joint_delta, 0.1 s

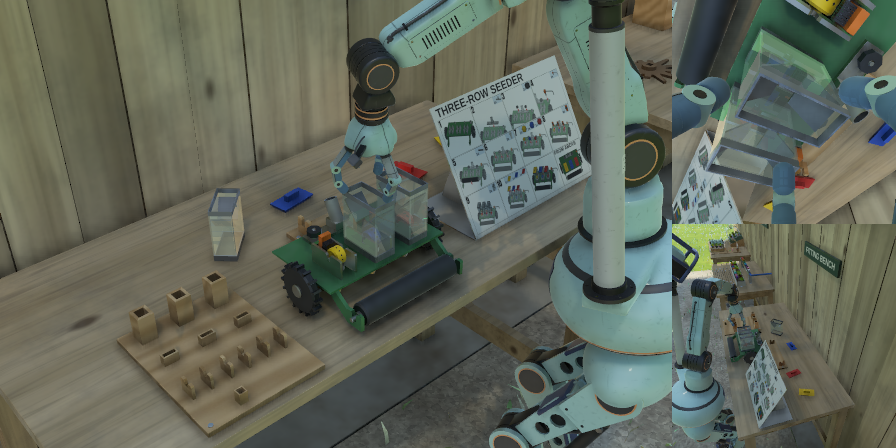R joints -46 12 102 -16 61 69, 341 293 236, 10 -10 -99, 96 -26 12, 80, tips 0 -48 146, 42 24 146, -42 24 146. Torso joints 264. Base. Camera -423 1454 1054, 49 -68 -55, -82 -57 -4

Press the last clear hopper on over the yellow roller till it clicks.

R499502498500501501501t500500500i500500500m500500500 B505523499
